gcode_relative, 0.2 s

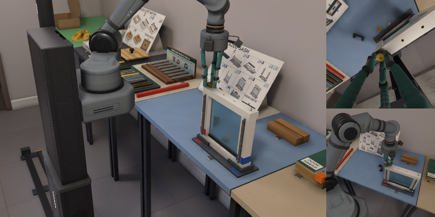R 462 -84 259, 0 0 -100, 10 -99 0, 26. Base. Camera -296 -1056 769, 44 77 -45, 87 -49 1

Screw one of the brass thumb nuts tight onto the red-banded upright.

G91 G1 X0.0 Y0.0 Z0.0 A0.0 B0.0 C0.0 S21.8
